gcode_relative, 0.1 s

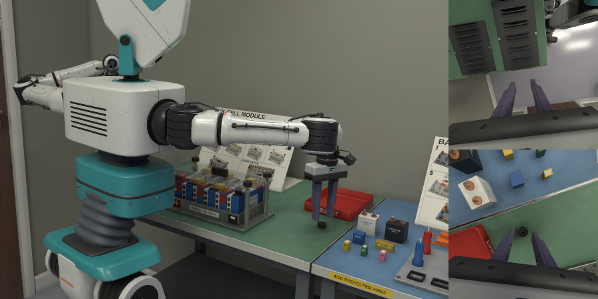R 509 -362 867, 0 0 -100, -94 33 0, 44. L 299 431 1027, 0 0 -100, -99 -13 0, 38. Base. Camera -695 -1044 1399, 72 65 -24, 68 -73 3

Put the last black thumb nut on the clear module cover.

T1 G91 G1 X-0.6 Y-0.2 Z-7.0
